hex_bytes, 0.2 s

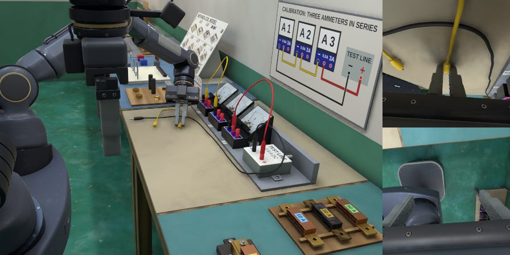R -105 196 441, 0 100 0, 28 0 -96, 110. L -23 462 1085, -6 74 -67, 100 0 -8, 10. Base. Camera 479, 1 40 91, 100 -3 0

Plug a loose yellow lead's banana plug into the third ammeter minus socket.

8008008008008008000007B881A7B97F97FF809FFF800800800
